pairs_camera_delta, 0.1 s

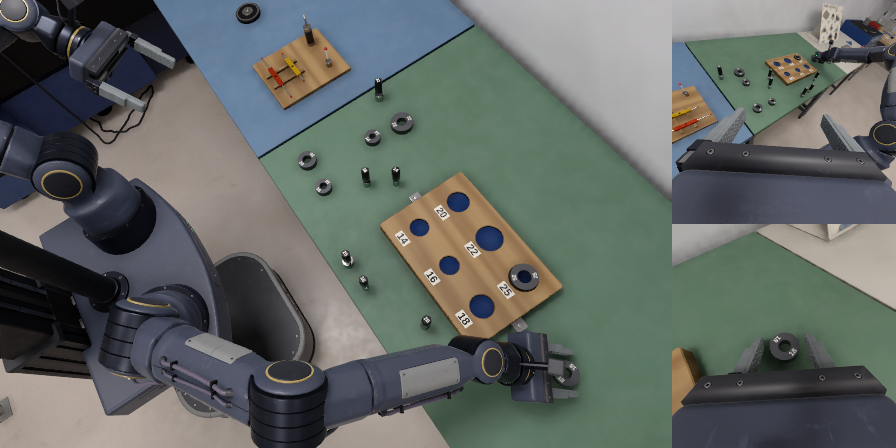R 410 264 810, 87 24 43, -7 93 -36, 60. L -328 -255 817, 88 42 24, -24 81 -53, 110. Base. Camera 925, -13 -37 -92

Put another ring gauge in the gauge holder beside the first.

R: position x=+2 y=+2 z=+3 rotation rx=+0.4 ry=+0.1 rz=-0.1 grip=-40 | L: position x=+0 y=+0 z=+0 | base forward=+0 left=+0 turn_left=+0.0
